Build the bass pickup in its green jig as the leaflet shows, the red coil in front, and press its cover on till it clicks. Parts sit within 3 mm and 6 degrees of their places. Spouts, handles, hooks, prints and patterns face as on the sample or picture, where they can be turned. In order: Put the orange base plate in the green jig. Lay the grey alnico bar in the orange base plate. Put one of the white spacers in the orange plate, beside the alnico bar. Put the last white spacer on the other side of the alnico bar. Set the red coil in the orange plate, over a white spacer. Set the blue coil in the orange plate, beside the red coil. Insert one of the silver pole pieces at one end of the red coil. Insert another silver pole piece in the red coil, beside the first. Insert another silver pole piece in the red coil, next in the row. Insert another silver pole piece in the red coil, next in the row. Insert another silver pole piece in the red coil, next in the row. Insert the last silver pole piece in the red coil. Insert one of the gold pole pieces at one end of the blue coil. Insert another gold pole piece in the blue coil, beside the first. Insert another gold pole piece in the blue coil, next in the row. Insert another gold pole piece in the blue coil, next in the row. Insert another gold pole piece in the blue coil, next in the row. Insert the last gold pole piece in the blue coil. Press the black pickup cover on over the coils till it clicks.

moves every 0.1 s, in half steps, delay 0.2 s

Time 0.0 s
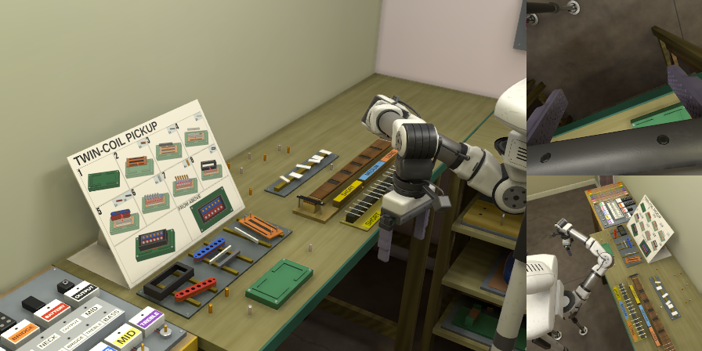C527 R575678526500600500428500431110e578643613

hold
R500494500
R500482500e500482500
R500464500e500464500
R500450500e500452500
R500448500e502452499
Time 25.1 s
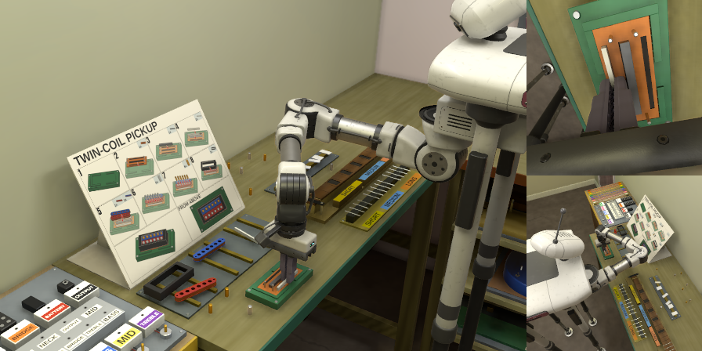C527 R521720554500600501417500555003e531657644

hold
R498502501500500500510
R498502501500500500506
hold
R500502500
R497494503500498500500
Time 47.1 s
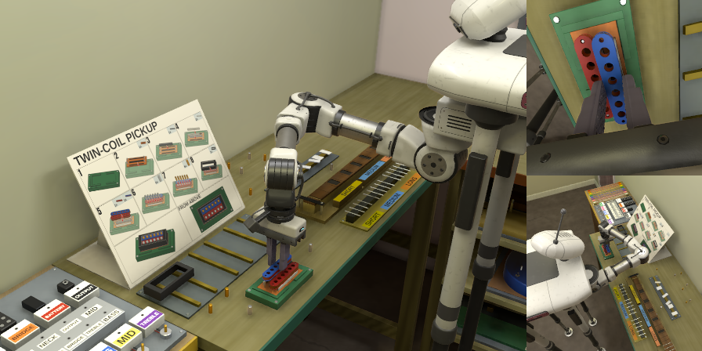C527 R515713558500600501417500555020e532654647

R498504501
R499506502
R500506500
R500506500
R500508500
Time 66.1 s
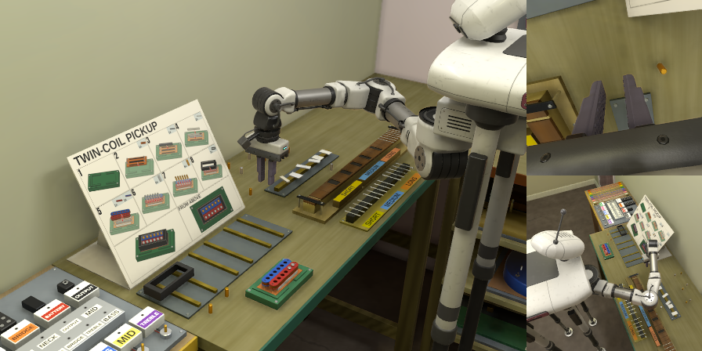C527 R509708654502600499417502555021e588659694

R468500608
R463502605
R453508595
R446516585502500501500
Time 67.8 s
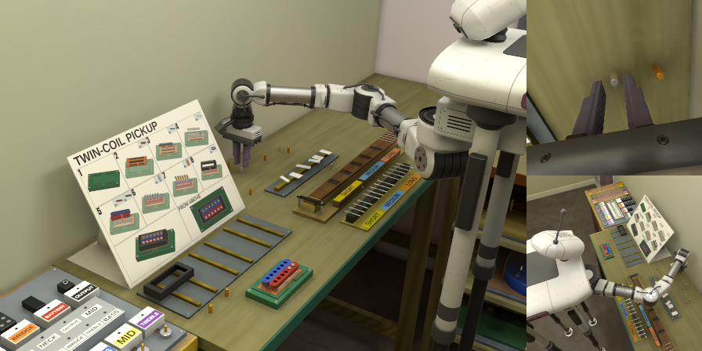C527 R491719698501600500417501555021e581664692

hold
R500500500500500500485
hold
hold
hold
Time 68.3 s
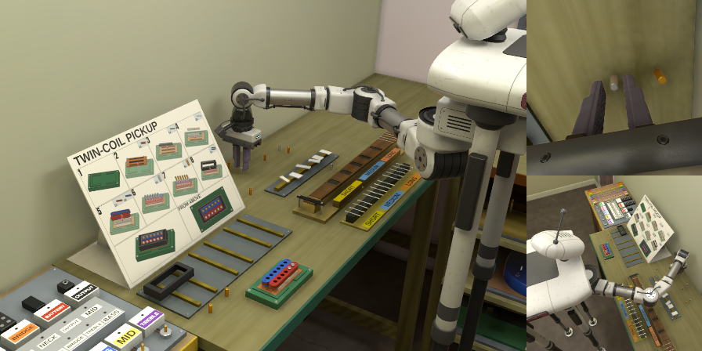C527 R491721698501600500417500555021e581665692

hold
hold
R500498500
R500486500
R501468498
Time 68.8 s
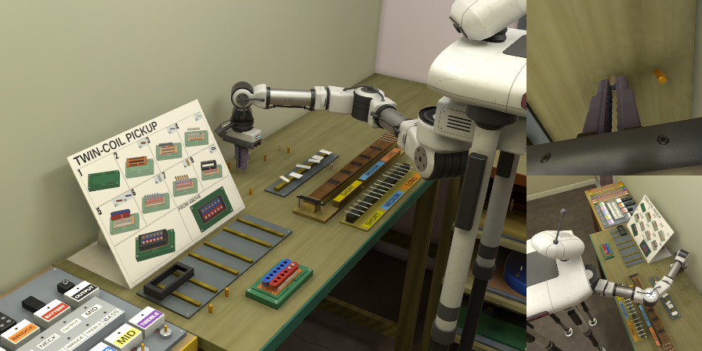C527 R491721698501600500417500555007e581665692

R506442490e504478501
R515424479e511470503
R533432452
R547450428
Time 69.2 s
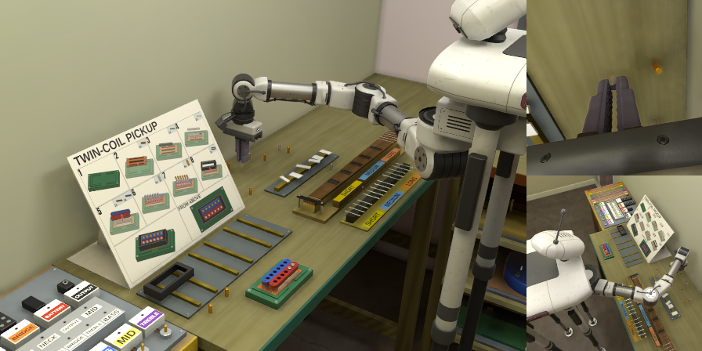C527 R493711696500600500417500555007e582660692

R551474410
R546490401
R537498395
R527500391
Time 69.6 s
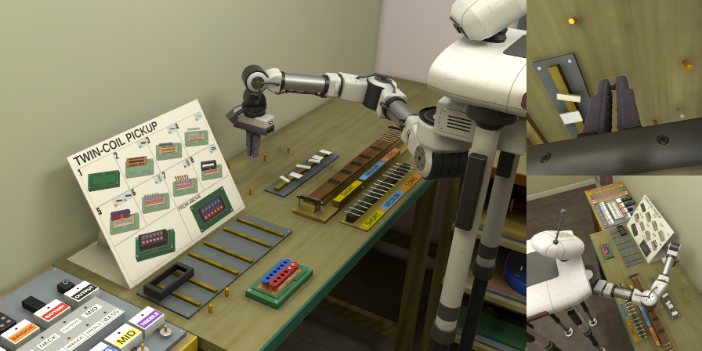C527 R501704681500600501417500555007e589657694

R522502389
R522502389
R524502388
R525500390e466498488
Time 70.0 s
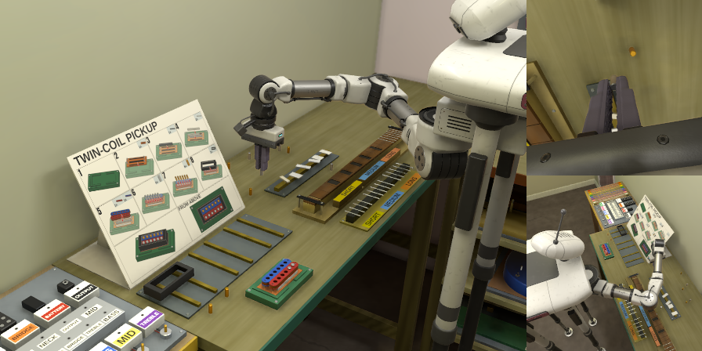C527 R507704659500600501417500555007e589656694

R522500389e459498486
R523500391e452500482
R523500391e449492478
R523500391e443492474
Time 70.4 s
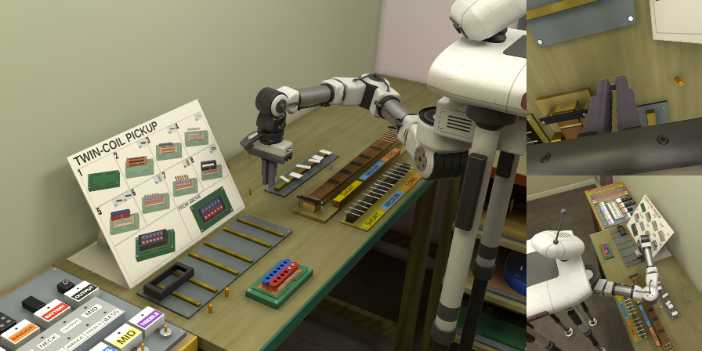C527 R511704636500600501417500555007e583655692

R523500391
R523500391
R523500391
R523502391
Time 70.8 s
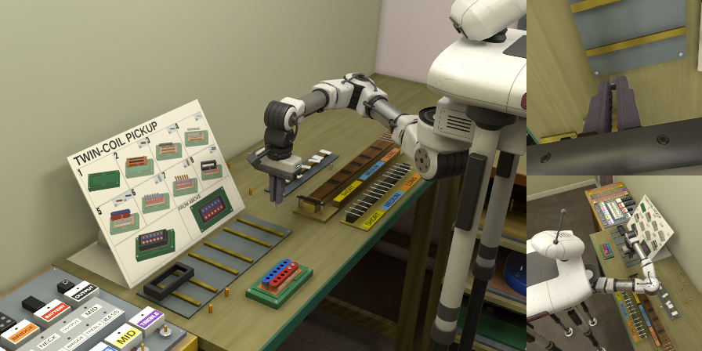C527 R516703613500600501417500555007e571653686

R523500391
R523500391
R518500390
R513500391
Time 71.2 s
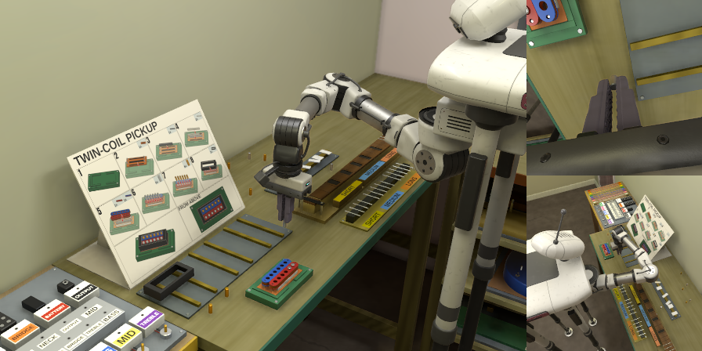C527 R521704590500600501417500555007e556650676

R501504394
R491508401
R487516419
R489522441e467514445
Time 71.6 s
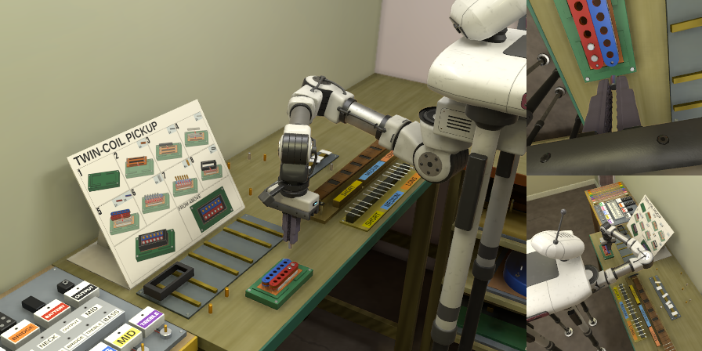C527 R523704568500600501417500555007e541647658

R493524467e480522470
R496524486e491516490
R498516499
R500508500
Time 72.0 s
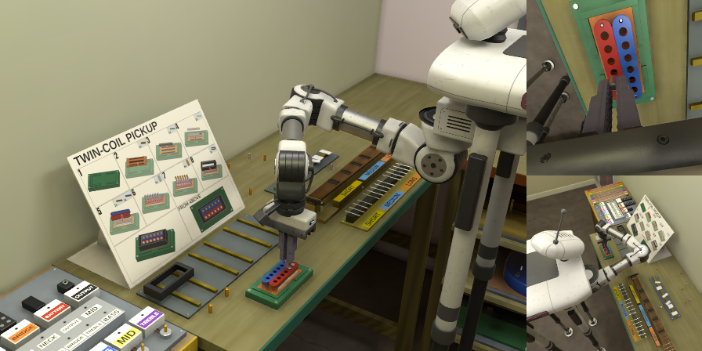C527 R520709557500600501417500555007e533649646

hold
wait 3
R499502502
R498506501
R500510500
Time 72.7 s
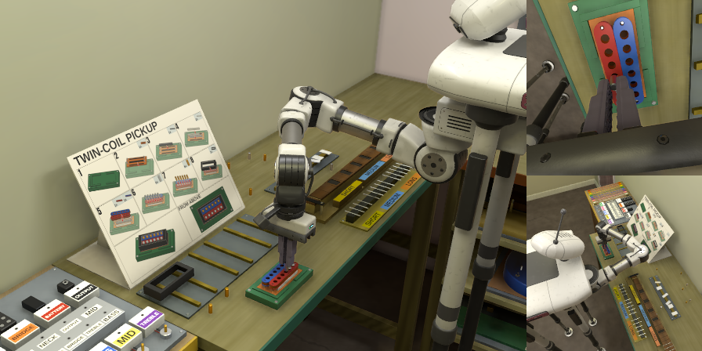C527 R520710557500600501417500555007e533650646

R500512500
R500512500
R500514500
R500518500
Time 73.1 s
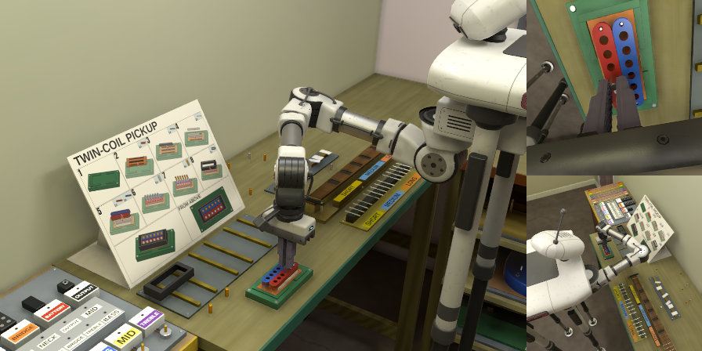C527 R520712557500600500417500555007e533651646

R500520500
R500524500
R500526500
R500528500
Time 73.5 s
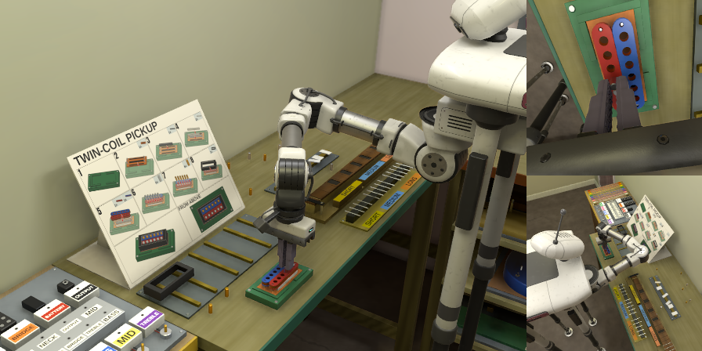C527 R520713557500600500417500555007e533651646

R500530500
R500530500
R500526500
hold
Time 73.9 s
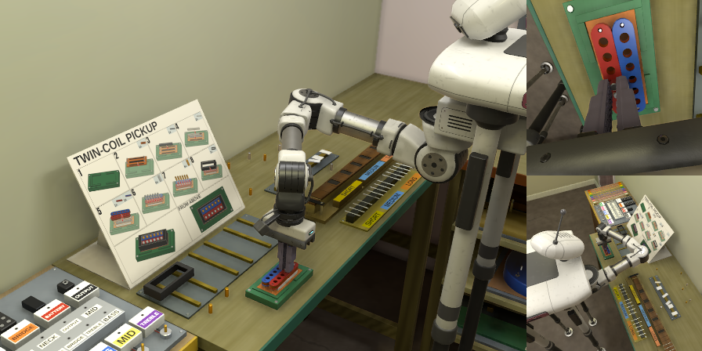C527 R520715557500600500417499555007e533652646

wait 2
R500514500
R500510500
R501506502
hold
R500510500
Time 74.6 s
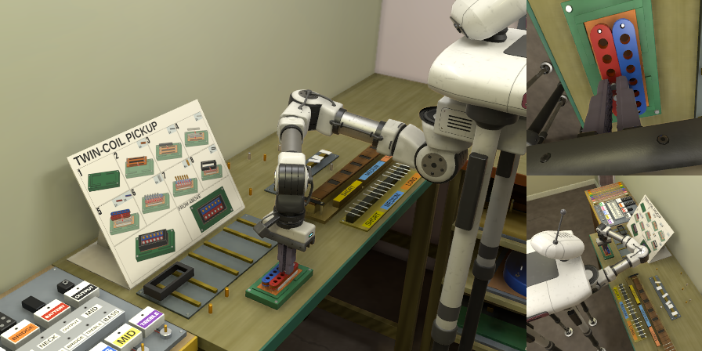C527 R520716557500600501417499555007e533652646

R500516500
R500520500
R500524500
hold
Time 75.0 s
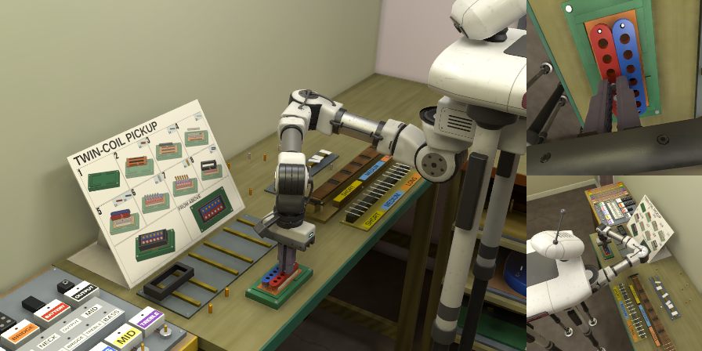C527 R520716557500600500417499555007e533652646

hold
R501512502
R501502502499500498506
hold
R500500500
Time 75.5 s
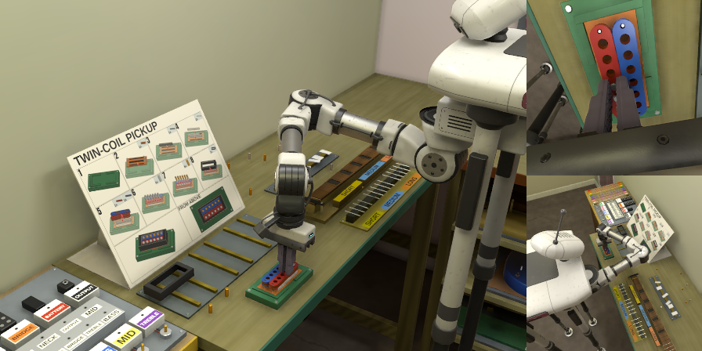C527 R520716557500600500417500555007e533652646

hold
hold
hold
R500498500
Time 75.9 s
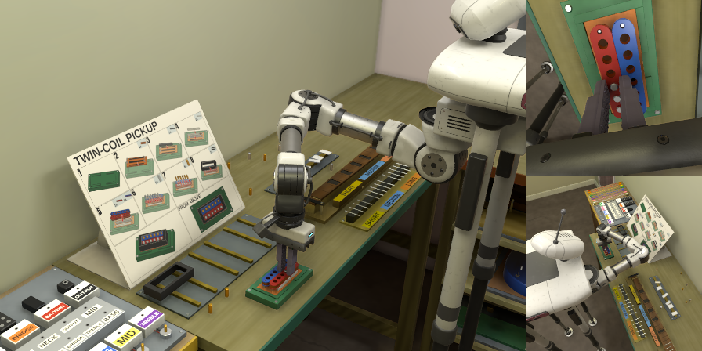C527 R520716557500600500417500555013e533653646

R501486502
R503472510
R510466539
R518470570500500500508
R523480595
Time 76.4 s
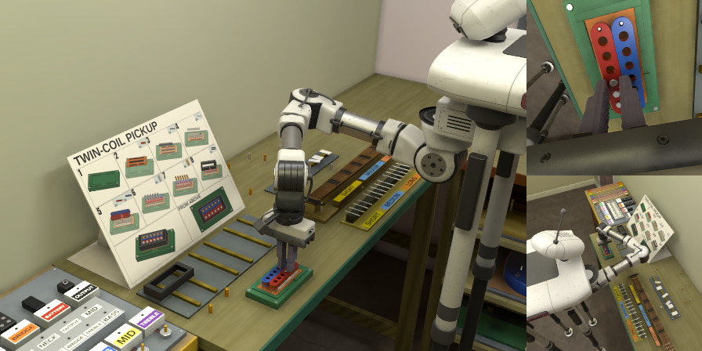C527 R520713558500600500417500555013e533651647

R528490606
R529498610e579510597
R529500610e586516589
R529500610
